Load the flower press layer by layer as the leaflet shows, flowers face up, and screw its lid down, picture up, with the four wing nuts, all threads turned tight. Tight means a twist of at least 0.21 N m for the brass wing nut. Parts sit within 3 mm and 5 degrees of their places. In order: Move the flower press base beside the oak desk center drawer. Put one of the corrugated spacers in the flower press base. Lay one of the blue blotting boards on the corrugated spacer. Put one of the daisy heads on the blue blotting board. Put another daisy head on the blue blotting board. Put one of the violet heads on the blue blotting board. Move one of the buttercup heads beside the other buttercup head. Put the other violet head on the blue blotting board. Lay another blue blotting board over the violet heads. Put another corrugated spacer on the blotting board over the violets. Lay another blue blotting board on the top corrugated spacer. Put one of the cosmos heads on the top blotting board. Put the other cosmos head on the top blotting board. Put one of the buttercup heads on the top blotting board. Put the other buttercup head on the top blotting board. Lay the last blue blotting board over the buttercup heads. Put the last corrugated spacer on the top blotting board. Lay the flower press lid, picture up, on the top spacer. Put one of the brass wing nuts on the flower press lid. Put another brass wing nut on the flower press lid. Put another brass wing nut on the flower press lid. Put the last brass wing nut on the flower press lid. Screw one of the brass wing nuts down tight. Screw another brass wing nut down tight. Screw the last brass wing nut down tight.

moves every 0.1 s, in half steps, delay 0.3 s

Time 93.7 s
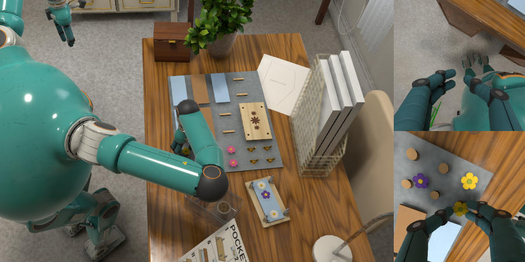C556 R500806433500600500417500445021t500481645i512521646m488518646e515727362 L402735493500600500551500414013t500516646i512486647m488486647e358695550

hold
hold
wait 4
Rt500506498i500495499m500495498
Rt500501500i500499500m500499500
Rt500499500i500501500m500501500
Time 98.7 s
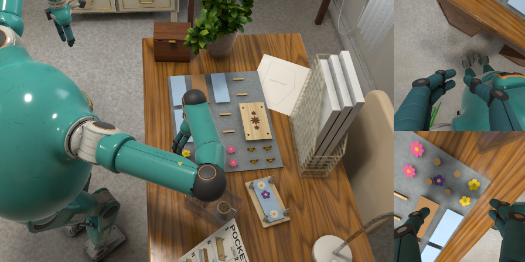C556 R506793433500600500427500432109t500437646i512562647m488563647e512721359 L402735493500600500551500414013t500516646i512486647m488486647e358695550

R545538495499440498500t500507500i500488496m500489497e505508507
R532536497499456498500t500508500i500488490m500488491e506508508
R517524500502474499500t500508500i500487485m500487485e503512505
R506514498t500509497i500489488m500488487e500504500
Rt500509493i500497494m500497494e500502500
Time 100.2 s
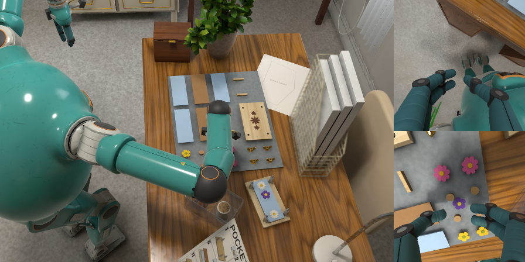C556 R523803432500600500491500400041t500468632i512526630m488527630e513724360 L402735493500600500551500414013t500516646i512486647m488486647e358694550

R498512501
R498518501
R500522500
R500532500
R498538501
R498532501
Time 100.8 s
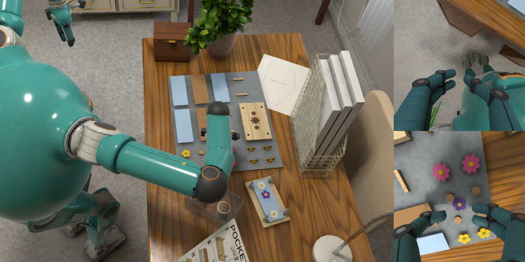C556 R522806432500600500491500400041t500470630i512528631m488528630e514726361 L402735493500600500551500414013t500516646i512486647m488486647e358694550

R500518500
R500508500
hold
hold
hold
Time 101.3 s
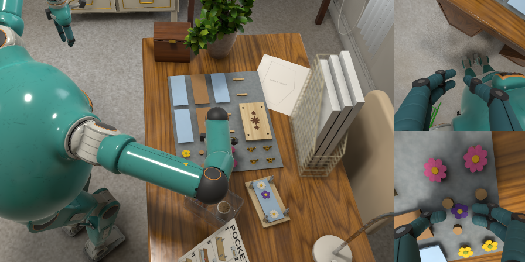C556 R522813432500600500491500400041t500470630i512528631m488528630e515730362 L402735493500600500551500414013t500516646i512486647m488486647e358694550

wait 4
R500502500
R500504500
hold
R500504500
hold
hold
hold
Rt500505500i500495500m500495500
hold
R499502498t500505500
Ri500495500m500495500
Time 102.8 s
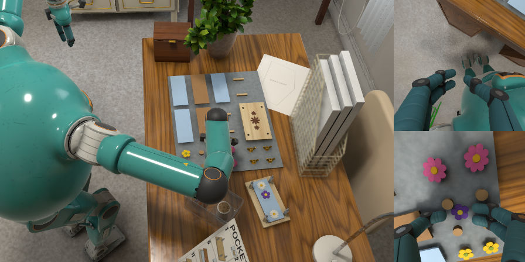C556 R522814432500600500491500400041t500470629i512528630m488529630e515730362 L402735493500600500551500414013t500516646i512486647m488486647e358694550

Rt500502500i500495500
R500504500t500502500m500496500
Rt500503500i500495500m500496500
R500502500t500504500i500495500m500496500
Rt500504500m500496500
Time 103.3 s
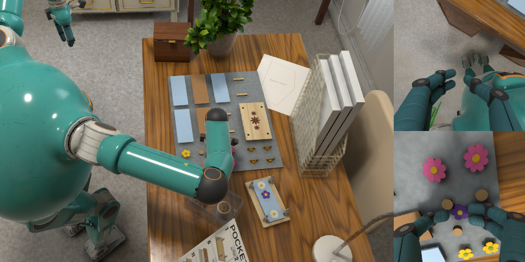C556 R522814432500600500491500400029t500475630i512521630m488522630e515730362 L402735493500600500551500414013t500516646i512486647m488486647e358694550

Rt500504500i500495500m500496500
Rt500499500i500500501m500496500
Rt500500499i500499500m500499500
Rt500503498i500498499m500499499
hold
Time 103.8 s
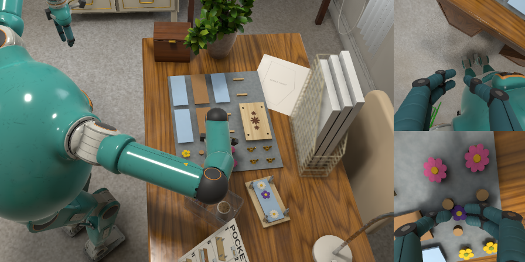C556 R522814432500600500491500400021t500478630i512516631m488518630e515730362 L402735493500600500551500414013t500516646i512486647m488486647e358694550

Rt500505499i500497499m500498499
Rt500504499
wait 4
R500492500
R500484500
R501476502
R500468500500502500500
R505446494500510500500
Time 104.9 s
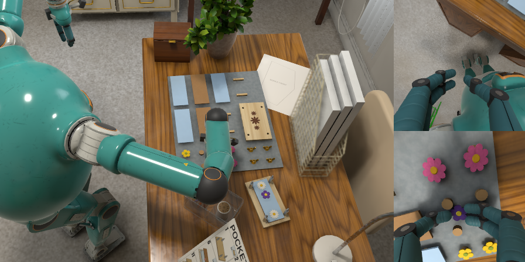C556 R522813432500600500490500400020t500479629i512516631m488517630e515730362 L402735493500600500551500414013t500516646i512486647m488486647e358694550

R517428486500518500500
R540432460500530500500
R567448435500542500500
R582470419500552500500
R590486411500556500500
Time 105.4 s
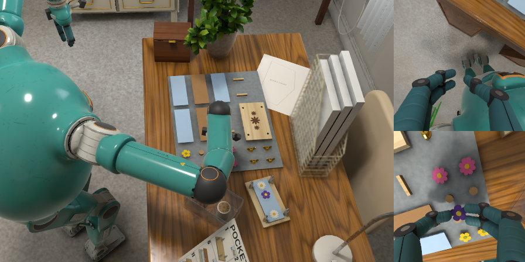C556 R524801431500600500484500401020t500479629i512516631m488517630e513723359 L402735493500600500551500414013t500516646i512486647m488486647e358694550

R591496410499558498500
R591498410499558498500
R590500409499556498500
R587500411499552498500
R578506422499542498500
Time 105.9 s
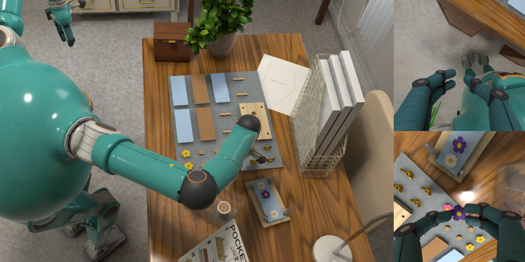C556 R543794412500600500445500417020t500479629i512516631m488517630e505712351 L402735493500600500551500414013t500516646i512486647m488486647e358694550

R563514437500532500500
R544518458500520500500
R525518476499512498500
R509512489
hold
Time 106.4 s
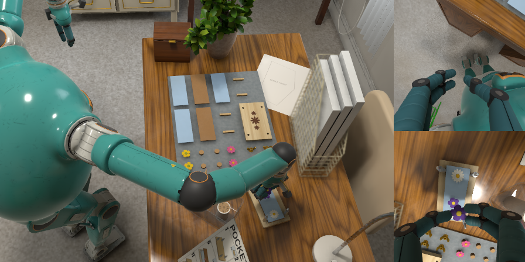C556 R567795389500600500412499452020t500479629i512516631m488517630e506715351 L402735493500600500551500414013t500516646i512486647m488486647e358694550

hold
hold
hold
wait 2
R503512501502488499500
R503526501502476499500
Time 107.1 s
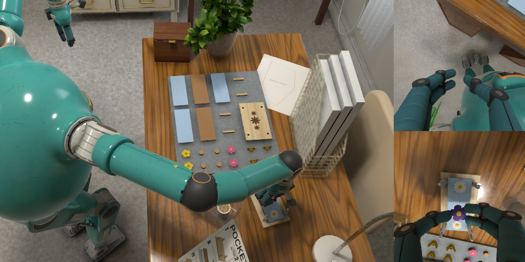C556 R570798385500600499410500457020t500479629i512516631m488517630e507717352 L402735493500600500551500414013t500516646i512486647m488486647e358694550

R502542499501480502500
R502548499500490500500
R500544500
R500532500
R500522500
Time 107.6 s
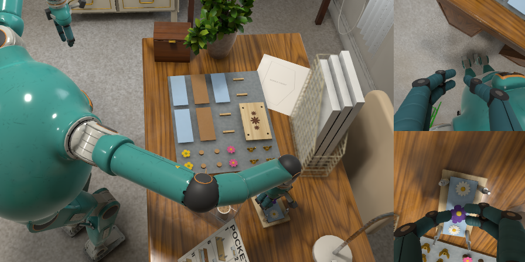C556 R571804385500600500416500446020t500479629i512516631m488517630e508719352 L402735493500600500551500414013t500516646i512486647m488486647e358694550

R500514500
R500506500
hold
hold
hold
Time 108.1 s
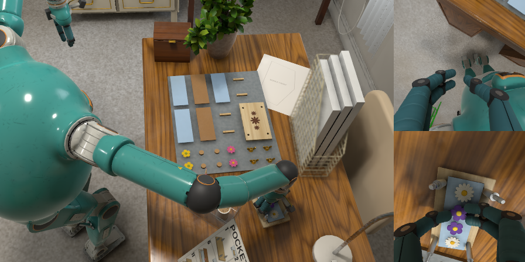C556 R571811386501600500416501446020t500479629i512516631m488517630e510723353 L402735493500600500551500414013t500516646i512486647m488486647e358694550

hold
R500500500
hold
hold
Rt500502499i500498499m500499499
Rt500500499i500499500m500499500
Rt500498500i500502500m500502500
Rt500497500i500503500m500503500
Rt500496500i500505500m500505500
Rt500491501i500511500m500510500
Rt500494501i500510500
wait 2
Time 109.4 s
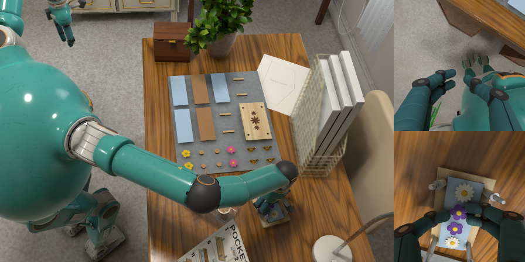C556 R571811385501600500416501446024t500477629i512518631m488519630e510723353 L402735493500600500551500414013t500516646i512486647m488486647e358694550

Rt500500499
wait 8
R500494500
R500486500
R500470500
R498456501
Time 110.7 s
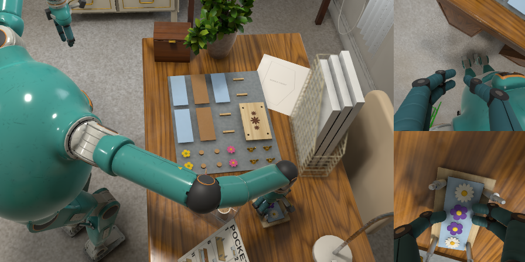C556 R571811385501600500416501446041t500470629i512528631m488528630e510723353 L402735493500600500551500414013t500516646i512486647m488486647e358694550

R498444501
R500442500
R501450502
R501466502
R500480500
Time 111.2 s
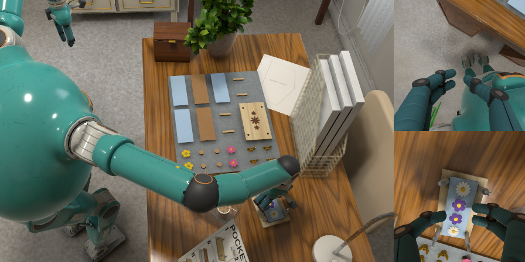C556 R571802385501600500416501446041t500470629i512528631m488528630e508718352 L402735493500600500551500414013t500516646i512486647m488486647e358694550

hold
R500498500
hold
hold
hold
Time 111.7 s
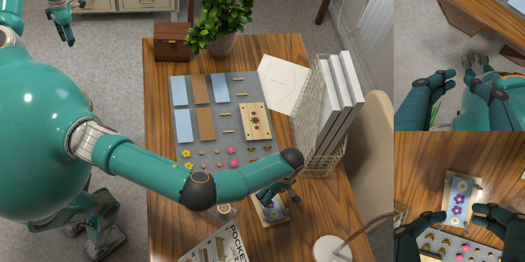C556 R571794386501600500416501446041t500470629i512528631m488528630e507715351 L402735493500600500551500414013t500516646i512486647m488486647e358694550

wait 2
Rt500499503i500502502m500502502
Rt500490510i500512510m500512510
Rt500478516i500528516m500528516
Rt500464513i500534513m500534513
Rt500470507i500528506m500528506
Rt500479500
Rt500490498i500509499m500510499
Rt500495499i500505499
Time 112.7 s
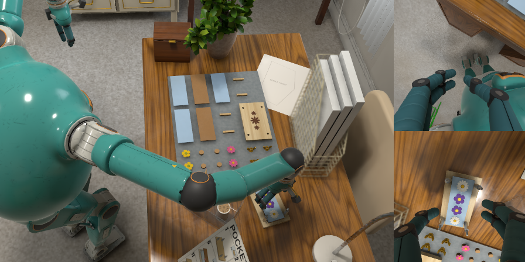C556 R571794386501600500416501446077t500454643i512549645m488549644e507715351 L402735493500600500551500414013t500516646i512486647m488486647e358694550

Rm500503500
hold
R498500504t500506500i500495500m500494500
R494500519501502502500t500512500i500488500m500488500
R488500542500504500500t500512500i500488500m500489500
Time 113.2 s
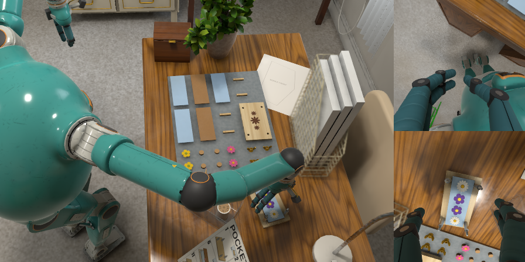C556 R571794386501600500416501446126t500425645i512573647m488574646e507715351 L402735493500600500551500414013t500516646i512486647m488486647e358694550

R478502571500506500500t500509500i500489500m500489500
R467502593500508500500t500507500i500489500m500489500e516514520
R460502611500512500500t500505500i500489500m500489500e523520530
R454500619500514500500t500505500i500489500m500489500e525526536
R445502621501516502500t500506500i500489500m500489500
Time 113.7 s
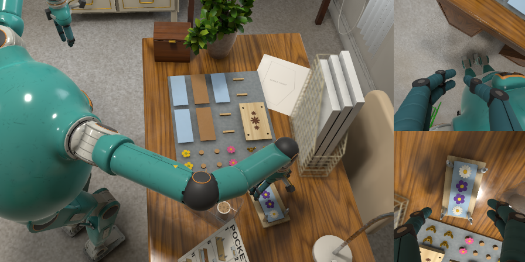C556 R567794397500600500414500449102t500439646i512558647m488559647e508717353 L402735493500600500551500414013t500516646i512486647m488486647e358694550

R438504618501516502500t500508500i500496500m500496500
R432500613500518500500t500509500i500496500m500495500
R422502609500518500500t500509500i500497500
R414502601500518500500t500498500i500498500m500498500
R403502589501518502500t500501500i500494500m500495500
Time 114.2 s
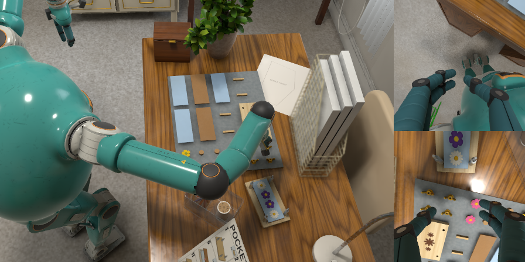C556 R552794428500600500408500461078t500449646i512545647m488545647e514724362 L402735493500600500551500414013t500516646i512486647m488486647e358695550

R391502571501518502500t500503500i500499500m500499500e511514541
R381502556501516502500e509510538
R376502549500516500500t500499500e510514542
R379508542498514501500t500502500i500498500m500497500
R395516538501512502500i500501500m500500499
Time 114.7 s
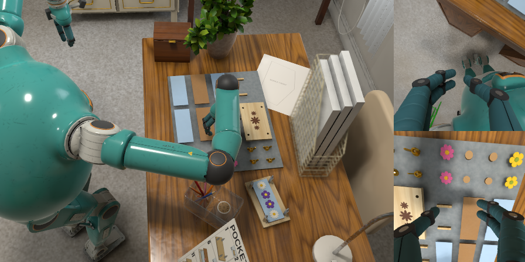C556 R529794450501600500403501475069t500454646i512540647m488541647e519731376 L402735493500600500551500414013t500516646i512486647m488486647e358694550

R415528532501510502500t500503499i500498499m500498499
R447532522i500501500m500502500
R473528514498504501500i500501500
R492516506
R498506501501500502500
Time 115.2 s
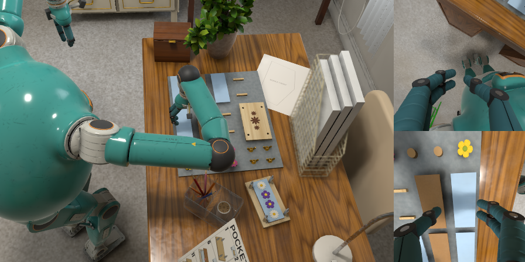C556 R500797461501600500401501487066t500457646i512540647m488540646e521737389 L402735493500600500551500414013t500516646i512486647m488486647e358694550

hold
hold
hold
hold
hold
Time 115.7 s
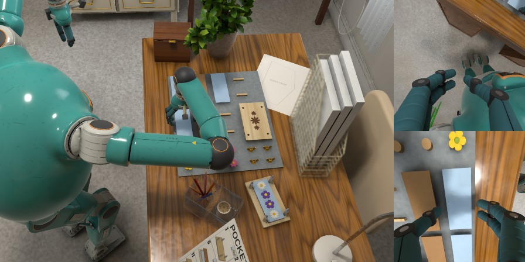C556 R497801463500600500401500488066t500458645i512541647m488542647e521740392 L402735493500600500551500414013t500516646i512486647m488486647e358694550

R501514502
R503528501
R502534499
R502530499
R500522500
R500514500
R500508500
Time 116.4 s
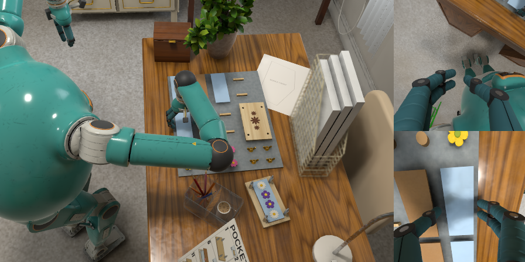C556 R497807463500600500401500488066t500458645i512541647m488542647e521743392 L402735493500600500551500414013t500516646i512486647m488486647e358694550

hold
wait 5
Rt500505500i500495500m500495500
hold
Rt500505500i500495500m500495500
Rt500505500i500500499m500500499
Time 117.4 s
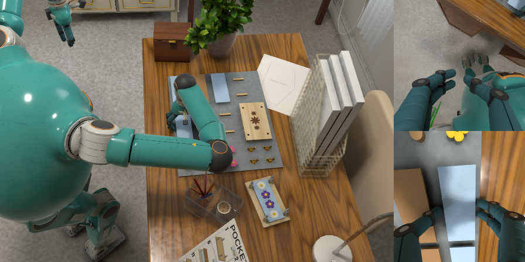C556 R497809463500600500401500488066t500458645i512541647m488542647e521744392 L402735493500600500551500414013t500516646i512486647m488486647e358694550

Rt500513498i500490499m500490499
Rt500526493i500479496m500479496
Rt500530489i500472494m500472494
Rt500524492i500475495m500475495
Rt500523493m500475495
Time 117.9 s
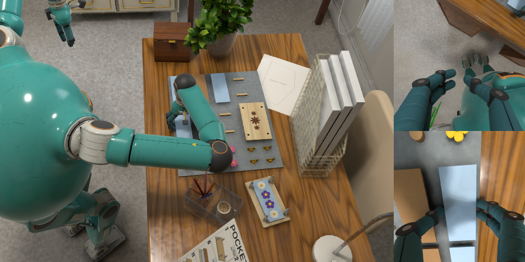C556 R497809463500600500401500488056t500466645i512539647m488539646e521744392 L402735493500600500551500414013t500516646i512486647m488486647e358694550

Rt500520495i500477496m500477496
Rt500518495i500479496m500479496
Rt500517496i500480497m500480497
Rt500516496i500482497m500482497
Rt500515496
